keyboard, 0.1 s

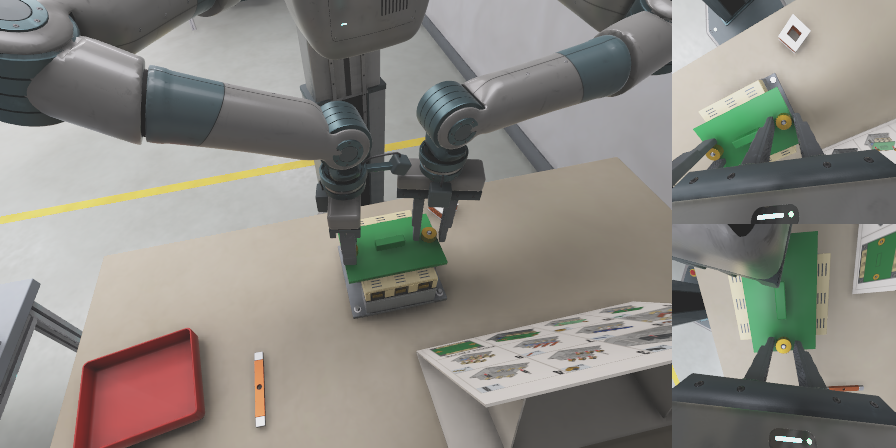R -25 559 392, -1 100 0, -4 0 -100, 36. L 125 559 418, 0 100 0, 99 0 -13, 36. Base. Camera 676, -7 78 63, 100 9 0

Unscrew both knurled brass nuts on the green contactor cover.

R> e1 L> e1 z5
